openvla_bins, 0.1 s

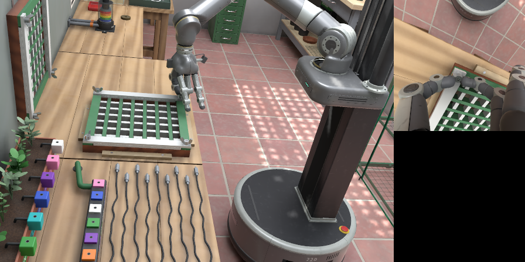R -64 -136 1622, -10 86 49, 48 48 -74, 12, tips 0 -21 157, 30 118 163, 0 14 159, -30 119 162. Base. Camera 1600, 13 -83 -54

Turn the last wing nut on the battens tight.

128 128 128 123 156 146 0 128 129 127 128 128 128 128 127 127 128 126 130 128 128 128
